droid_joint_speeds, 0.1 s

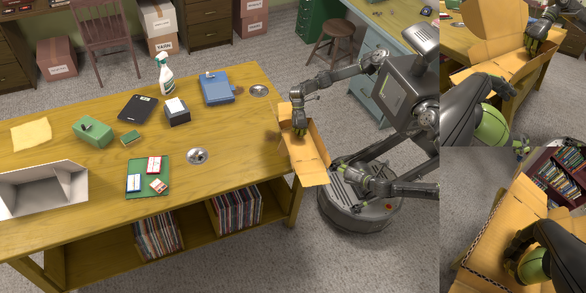R joints 45 27 -40 91 74 -83 -44, 480 -78 776, 2 1 -100, 8 100 2, 1, tips 16 41 122, 23 57 124, 6 58 125, -10 40 64, -21 40 58. L joints 20 81 -39 111 134 -46 -23, 351 233 821, -34 -61 -71, -83 55 -8, 63, tips 15 -8 124, 24 -86 125, 6 -86 125, -10 -41 66, -21 -39 60. Torso joints 312. Base. Camera 1103 1046 2125, -11 -64 -76, -98 20 -3

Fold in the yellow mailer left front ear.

[0.00, 0.00, 0.00, 0.00, 0.00, 0.00, 0.00, 0.91, 0.000, 0.000, 0.000, 0.000, 0.000, 0.000, 0.000, 0.000, 0.000, 0.000, 0.000, 0.000, 0.000, 0.000, 0.000, -0.05, -0.02, 0.00, -0.05, 0.08, 0.01, -0.06, 0.35, 0.000, 0.000, 0.000, 0.000, 0.000, 0.000, 0.000, 0.000, 0.000, 0.000, 0.000, 0.000, 0.000, 0.000, 0.000, 0.000, 0.000, 0.000, 0.00]
